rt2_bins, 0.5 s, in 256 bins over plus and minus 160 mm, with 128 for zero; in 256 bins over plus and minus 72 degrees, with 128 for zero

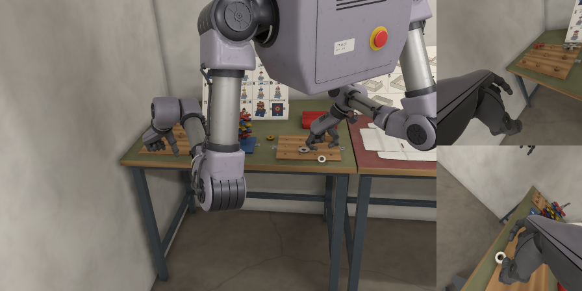R 254 -216 845, 3 -13 -99, 56 82 -9, 20, tips 16 22 109, 23 71 110, 5 43 74, -11 40 66, -27 38 60. L 383 313 948, 8 -23 -97, -91 -42 2, 37, tips 15 -11 124, 24 -82 126, 5 -44 74, -11 -40 66, -27 -38 60. Base. Camera -623 537 1494, 82 -33 -47, -42 -90 -10

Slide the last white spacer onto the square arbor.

0 127 128 109 125 130 149 201 128 128 128 128 128 128 128 128 128 128 128 128 128 128 128 128 128 128 128 128 128 157 128 128 128 128 128 128 128 128 128 128 128 128 128 128 128 128 128 128
